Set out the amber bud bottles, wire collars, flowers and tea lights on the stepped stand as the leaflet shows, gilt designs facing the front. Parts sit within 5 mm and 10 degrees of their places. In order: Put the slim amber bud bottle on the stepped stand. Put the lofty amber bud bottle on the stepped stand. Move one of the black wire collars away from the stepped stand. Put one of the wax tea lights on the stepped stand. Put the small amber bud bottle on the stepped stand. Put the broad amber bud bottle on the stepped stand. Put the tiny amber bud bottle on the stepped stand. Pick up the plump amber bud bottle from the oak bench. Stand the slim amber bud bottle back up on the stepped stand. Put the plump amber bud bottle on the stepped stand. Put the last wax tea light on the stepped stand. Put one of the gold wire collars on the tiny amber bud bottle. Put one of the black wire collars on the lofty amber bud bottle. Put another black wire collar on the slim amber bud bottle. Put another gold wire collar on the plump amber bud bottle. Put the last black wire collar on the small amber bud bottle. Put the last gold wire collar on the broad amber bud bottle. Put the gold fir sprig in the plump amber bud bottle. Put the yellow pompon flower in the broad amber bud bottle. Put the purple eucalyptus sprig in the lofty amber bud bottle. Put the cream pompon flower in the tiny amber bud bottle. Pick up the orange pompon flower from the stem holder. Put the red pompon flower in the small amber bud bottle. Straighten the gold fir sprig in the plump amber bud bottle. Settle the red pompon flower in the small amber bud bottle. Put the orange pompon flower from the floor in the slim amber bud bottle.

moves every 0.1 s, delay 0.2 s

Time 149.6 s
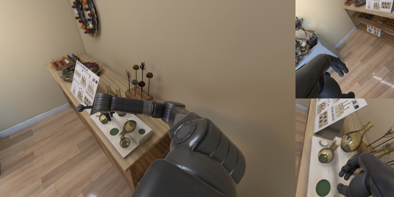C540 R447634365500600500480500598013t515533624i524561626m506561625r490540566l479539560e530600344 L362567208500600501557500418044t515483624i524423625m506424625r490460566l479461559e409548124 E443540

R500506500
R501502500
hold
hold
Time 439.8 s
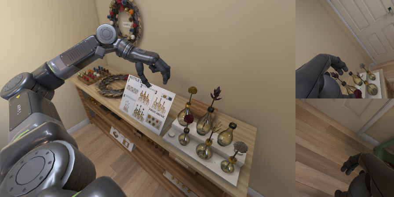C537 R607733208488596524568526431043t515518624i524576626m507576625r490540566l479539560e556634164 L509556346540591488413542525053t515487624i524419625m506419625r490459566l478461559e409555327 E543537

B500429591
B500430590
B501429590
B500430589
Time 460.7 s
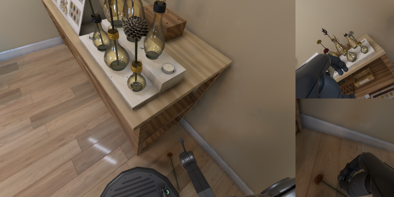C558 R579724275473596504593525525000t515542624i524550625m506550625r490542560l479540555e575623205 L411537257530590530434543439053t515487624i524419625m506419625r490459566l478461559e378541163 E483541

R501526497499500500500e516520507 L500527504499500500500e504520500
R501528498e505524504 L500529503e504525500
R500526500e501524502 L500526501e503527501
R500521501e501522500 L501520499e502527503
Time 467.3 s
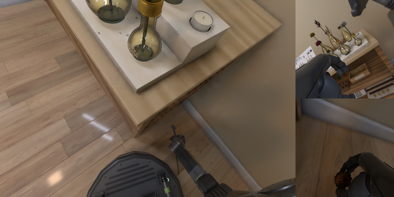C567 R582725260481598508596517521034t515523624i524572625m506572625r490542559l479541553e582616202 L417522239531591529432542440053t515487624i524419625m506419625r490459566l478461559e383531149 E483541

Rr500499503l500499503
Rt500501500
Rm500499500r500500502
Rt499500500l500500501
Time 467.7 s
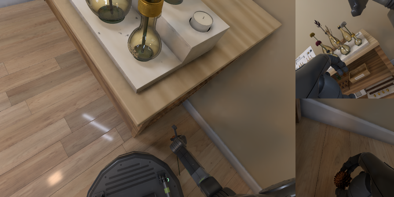C567 R582722260481598508596517520035t516523625i524573626m506573625r490541562l479539556e584614199 L417522239531591529432542440053t515487624i524419625m506419625r490459566l478461559e383531149 E483541

R500497501r500500502 L501496499
R500493502e494495497 L501492498501500500500e499495499
R500489502t500501500l501500501e489491496 L502488498e499490498
R499486502501500500500e487486497 L502484497501500501500e499483496
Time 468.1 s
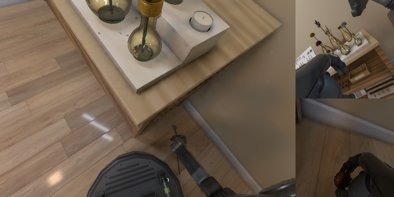C567 R582722260481598508596517521036t515522625i524573626m506573626r490541564l478539558e584614199 L417522239531591529432542440053t515487624i524419625m506419625r490459566l478461559e383531149 E483541

R500483500e489483498 L502482498e499479496
R499479501e489479499 L501478499e498475496
R500477501e490476499 L501476499501500500500e498474496
R500474501m500500499e491475497 L501473499e497473498
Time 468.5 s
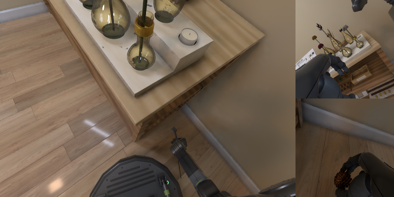C564 R580726268481598509596517522036t515522625i524573626m506573626r490540565l479539558e579620204 L416526243530590531433543440053t515487624i524419625m506419625r490459566l478461559e382536153 E483541

R500472500500500500500e493475495 L501471499e497473500
R500475500e494476497 L501474500e497474499
R500479500e494477500 L502477500e499475497
R501479500e494477501 L502478500e499475497
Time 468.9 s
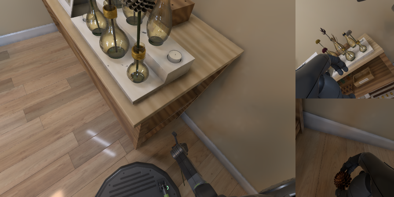C560 R577730277481598509596517523036t515521625i524573626m506573625r490540565l479539558e573625212 L413530251530590532433543440053t515487624i524419625m506419625r490459566l478461559e379540160 E483541

R500479500e495476501 L501478500e499475497
R500479500e496476502 L501479500e499475497
R500479500e496476502 L501479501e499475497
R500479500e496476502 L501478501e499475497
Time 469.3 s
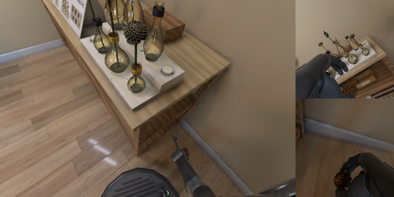C557 R575735286481598509596517523036t515521625i524573626m506573625r490540565l479539558e569629220 L411534258530590532433543439053t515487624i524419625m506419625r490459566l478461559e377543166 E483541

R500479499e496476501 L501478501e499476499
R501479500e497476502 L501478500e499477498
R501479500m500499500e497476502 L501479500e500476498
R500479500e497476503 L501479501e500476498
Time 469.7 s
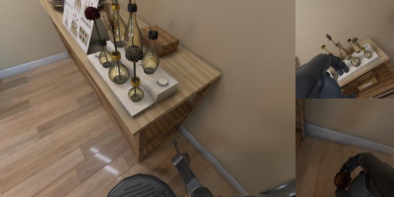C553 R573739293481598509596517524036t515521625i524573626m506573625r490540565l479539558e565632229 L409538265529590532434543439053t515487624i524419625m506419625r490459566l478461559e374546172 E483541

R500478500e497476501 L500478501e499476499
R500478500e497476501 L500477501e499477500
R500479499e498477502 L501478501e499478500
R500479500e498476503 L501479502e500477499
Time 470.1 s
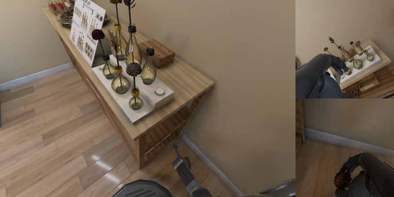C550 R571742300481598509596517524037t515521625i524573626m506573625r490540565l479539558e562634237 L407541271529590532434543439053t515487624i524419625m506419625r490459566l478461559e372548177 E483541

R501478500e498476501 L501478502e500476500
R501478500e498477501 L501477502e500477500
R501479499e499477501 L501478501e500479500
R500480500e499476503 L501479501e500478500
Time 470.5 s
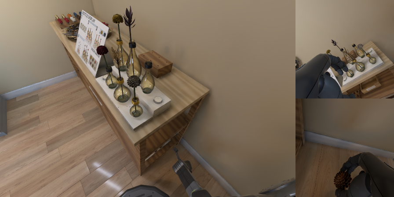C547 R569744306481598509596517524037t515521625i524573626m506573625r490540565l479539558e559636243 L405544277529590532434543439053t515487624i524419625m506419625r490459566l478461559e371550183 E483541

R500481500e499476504 L501480502499500500500e500478500
R501479500e499477502 L500479502e500478501
R501479499499500500500e499477502 L500479502e500479500
R501479499e499476501 L501478502e500479500
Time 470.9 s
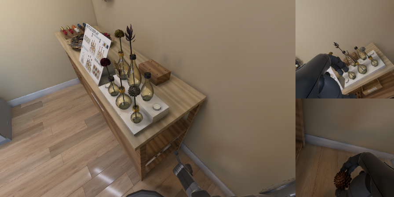C545 R567746310481598509596517524037t515521625i524573626m506573625r490540565l479539558e558637249 L404546282529590531434543438053t515487624i524419625m506419625r490459566l478461559e369551188 E483541

R500479500e499477501 L501478502e500479500
R500480500e499477502 L501480502e500479499
R500479499e499477501 L500479502e500479500
R501479500e499476503 L500479502e500478500
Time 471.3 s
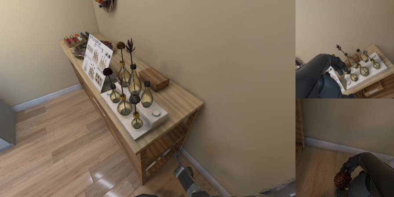C544 R566747313481598508596517524037t515521625i524573626m506573625r490540565l479539558e556637253 L402547286529590531434543438053t515487624i524419625m506419625r490459566l478461559e368552192 E483541

R501479499e499476503 L501478502e500478500
R501478500e500476502 L501478502e500478500
R501478500e500477501 L501477502e500478500
R501478500499500500500e500477501 L501478501e500478500
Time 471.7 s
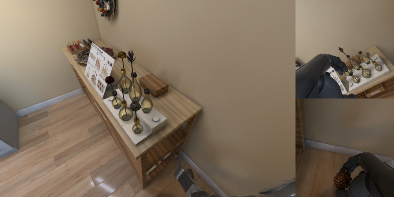C542 R566749316481598508596517524037t515521625i524573626m506573625r490540565l479539558e555637257 L401548289529590531434543438053t515487624i524419625m506419625r490459566l478461559e367554194 E483541

R500479500e499478501 L501479501e500479500
R500480500e499478503 L501481502499500500500e500480500
R500483500e499476509 L501482502e500479499
R501487500e499478513 L501486502e501480497
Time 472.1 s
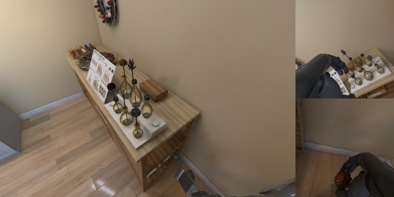C542 R565749317481598507596517524037t515521625i524573626m506573625r490540565l479539558e554637259 L401549290529590531434543438053t515487624i524419625m506419625r490459566l478461559e367554196 E483541

R501491500e499485508 L501490502e501486497
R500495500e499493502 L501494501e500494499
R500497500e500498499
Re500500498
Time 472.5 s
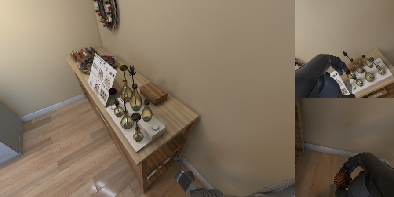C541 R565751317481598507596517524037t515521625i524573626m506573625r490540565l479539558e554636264 L401551291529591531434542438053t515487624i524419625m506419625r490459566l478461559e367553196 E483541

hold
L501498501
hold
hold
R502493502502500500500
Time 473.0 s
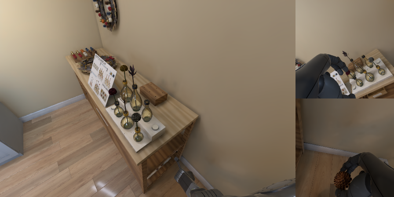C541 R565751318481598507596517524037t515521625i524573626m506573625r490540565l479539558e554636263 L401551291529591531434542438053t515487624i524419625m506419625r490459566l478461559e367553196 E483541

R504483505504500501500
R507470507507500502500
R510460509509500502500e517502453
R511453509511500502500e531498456
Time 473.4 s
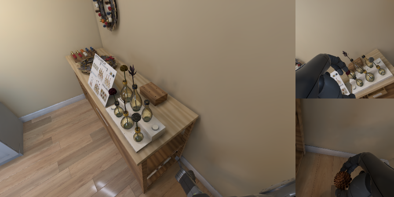C541 R566747319480597511596517524037t515521625i524573626m506573625r490540565l479539558e555636258 L401551291529591531434542438053t515487624i524419625m506419625r490459566l478461559e367553196 E483541

R511450511511500503500e543493465
R510450511511500503500e548489474
R510450512512499503500e542488478
R510451511512499503500e528489477
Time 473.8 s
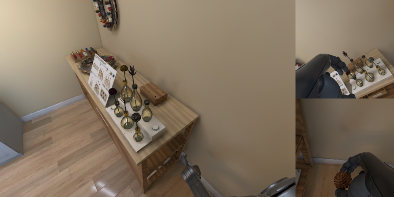C541 R570727323477594525595516527037t515521625i524573626m506573625r490540565l479539558e566636241 L401551291529590531434543438053t515487624i524419625m506419625r490459566l478461559e367554197 E483541

R510450512512500504500e517491477
R511449512512500503500e515491479
R511450512512500503500e516490483
R512450512512500503500e516490485
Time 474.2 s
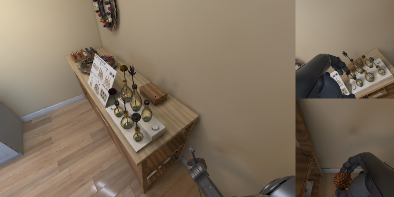C541 R573707328473588540594515530037t515521625i524573626m506573625r490540565l479539558e578632231 L400551291529591531434542438053t515487624i524419625m506419625r490459566l478461559e366553196 E483541

R512450513512500503500e515490487
R511450513511500502500e515490489
R510450513512500503500e515490491
R509450513512499503500
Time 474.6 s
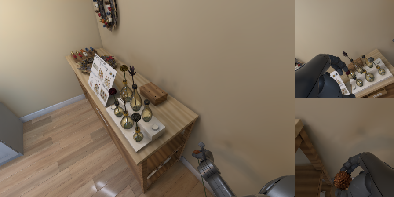C541 R578686333470579554594513532037t515521625i524573626m506573625r490540565l479539558e584628225 L401551291529591531434542438053t515487624i524419625m506419625r490459566l478461559e366553197 E483541

R508450513511499503500
R506449513511499503500e514491497
R504450513510498503500
R502449514510498503500
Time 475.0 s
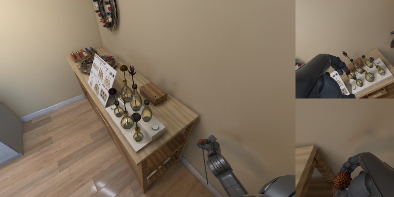C541 R581665338467568565593512535037t515521625i524573626m506573625r490540565l479539558e590624222 L401551291529591531434542438053t515487624i524419625m506419625r490459566l478461559e366553197 E483541

R500450514510497503500e514492504
R498451514510497504500e515492506
R497450514510496504500e516492509
R496450514509496504500e515494512
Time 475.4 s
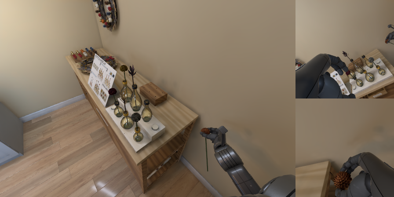C541 R581644344462557573591510540037t515521625i524573626m506573625r490540565l479539558e596621223 L400551291529591531434542438053t515487624i524419625m506419625r490459566l478461559e366554197 E483541

R494450514509496503500e515494515
R491451515508495503500e515494518
R490451515508495504500e515493521
R489451515508494504500e514493523
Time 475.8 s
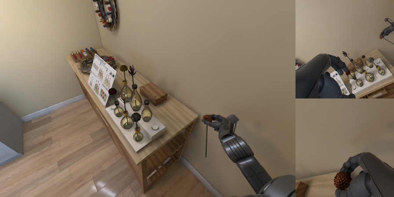C541 R578623349455545577588509546037t515521625i524573626m506573625r490540565l479539558e602618228 L400551291529591531434542438053t515487624i524419625m506419625r490459566l478461559e366553197 E483541

R488451515508494504500e514493526
R487450515508494503500e514492529
R487451515508495503500e513491531
R487451515508494503500e512489532
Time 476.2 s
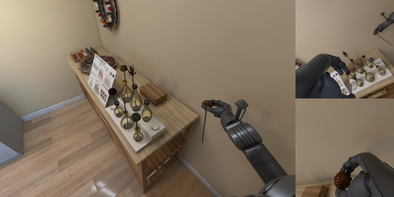C541 R573602355446534577584509554037t515521625i524573626m506573625r490540565l479539558e608615237 L400551291529591531434542438053t515487624i524419625m506419625r490459566l478461559e366553196 E483541

R487452515508494504500e511488533
R487451515508494504500e510487535
R486451515507494504500e509485537
R482453515507494503500e507483538
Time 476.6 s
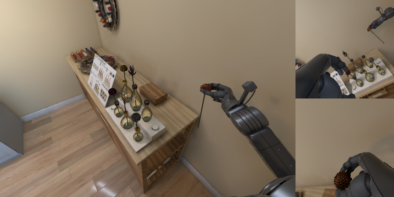C541 R567582360439523576579506562037t515521625i524573626m506573625r490540565l479539558e613611250 L400551291529591531434542438053t515487624i524419625m506419625r490459566l478461559e366553196 E483541

R478455514507494503500e505481539
R472459514506493503500e503481540
R467462513506492503500e500480541
R461468512505492502500
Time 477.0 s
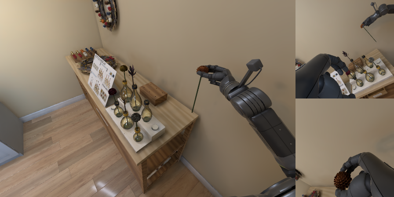C541 R559563366432513572573503568037t515521625i524573626m506573625r490540565l479539558e616604265 L400551291529591531434542438053t515487624i524419625m506419625r490459566l478461559e366553196 E483541

R456473511504492502500
R453479510502492501500
R450485508501491501500
R449490506501491501500
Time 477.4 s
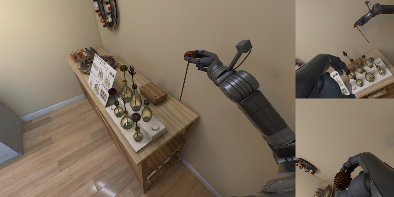C541 R543550370424506565565501576037t515521625i524573626m506573625r490540565l479539558e614597283 L400551291529591531434542438053t515487624i524419625m506419625r490459566l478461559e366553196 E483541

R447493505501491500500e464505534
R448494505500492500500e462503532
R449495505500492500500e461502529
R453497505500493500500e463502524
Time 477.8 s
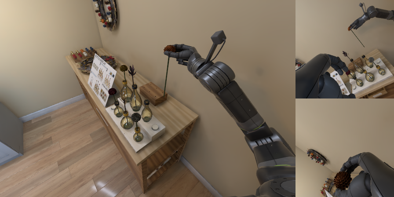C541 R521546372417505555555500583037t515521625i524573626m506573625r490540565l479539558e601598298 L401551291529591531434542438053t515487624i524419625m506419625r490459566l478461559e366553196 E483541

R459498504500494500500e469502518
R471503502500495500500e478503510
R483508501e489506502
R494509500
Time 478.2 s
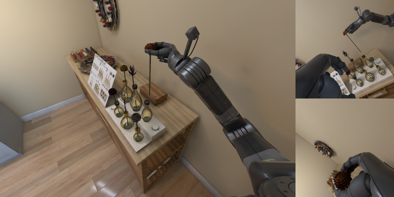C541 R503545374412505547547500588037t515521625i524573626m506573625r490540565l479539558e587598308 L401551291529591531434542438053t515487624i524419625m506419625r490459566l478461559e367553196 E483541

hold
hold
hold
R501499500
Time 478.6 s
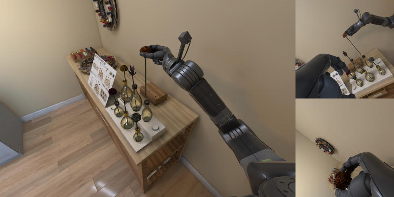C541 R500548374411505546546500589037t515521625i524573626m506573625r490540565l479539558e584600309 L401551291529591531434542438053t515487624i524419625m506419625r490459566l478461559e367553196 E483541

hold
hold
R502499500
hold
hold
R502499500
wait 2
R501501499
R502502499
R502503499
R502504499499500499500
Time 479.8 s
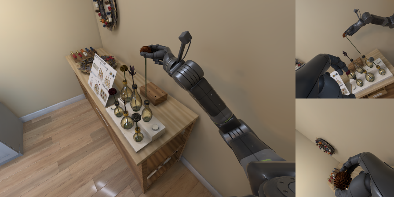C541 R500548374411505546546500589037t515521625i524573626m506573625r490540565l479539558e584600309 L401551291529591531434542438053t515487624i524419625m506419625r490459566l478461559e367553196 E483541

R502504499
R502504499
R502506499
R501508500
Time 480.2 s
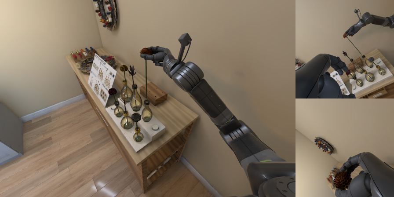C541 R500550373411507546546501589037t515521625i524573626m506573625r490540565l479539558e584601308 L401551291529591531434542438053t515487624i524419625m506419625r490459566l478461559e367553196 E483541

R501509500
R501510500
hold
hold
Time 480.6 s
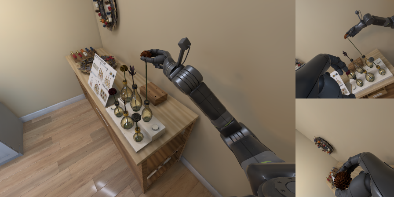C541 R500553373411507546546501589037t515521625i524573626m506573625r490540565l479539558e585603306 L401551291529591531434542438053t515487624i524419625m506419625r490459566l478461559e367553196 E483541

hold
R501505500
R501512500
R501521500
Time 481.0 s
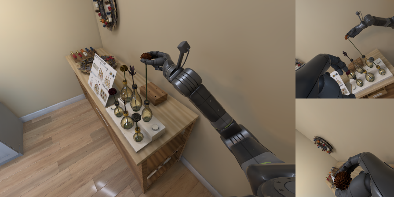C541 R500555373411507546546501589037t515521625i524573626m506573625r490540565l479539558e585604305 L401551291529591531434542438053t515487624i524419625m506419625r490459566l478461559e367553196 E483541

R502527500e507511486
R502532500
R502535500
R501535499
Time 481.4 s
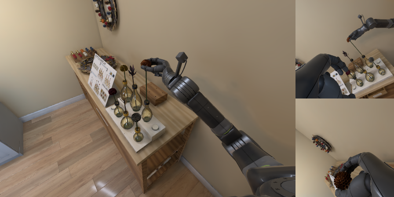C541 R500564373411507546546501589037t515521625i524573626m506573625r490540565l479539558e587607301 L401551291529591531434542438053t515487624i524419625m506419625r490459566l478461559e367553196 E483541

R501536500
R501536500e502514480
R501535500
R501533500
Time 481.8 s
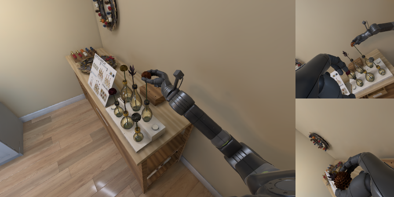C541 R500578373411507546546501589037t515521625i524573626m506573625r490540565l479539558e588614293 L401551291529591531434542438053t515487624i524419625m506419625r490459566l478461559e367553196 E483541

R501529500
R501520500
R501512500
R501506500
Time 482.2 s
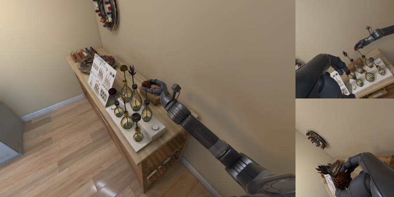C541 R500591373411507546546501589037t515521625i524573626m506573625r490540565l479539558e587619285 L401551291529591531434542438053t515487624i524419625m506419625r490459566l478461559e367553196 E483541

hold
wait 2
R501500500
R501501500
R501502500
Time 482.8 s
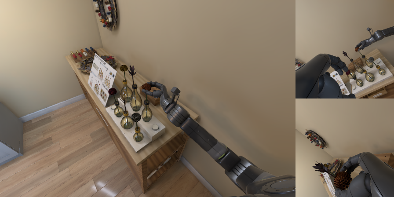C541 R500594373411507546546501589037t515521625i524573626m506573625r490540565l479539558e586621283 L401551291529591531434542438053t515487624i524419625m506419625r490459566l478461559e367553196 E483541

R501502501
R501501502499500500500
R501500502
R501499502499500500500
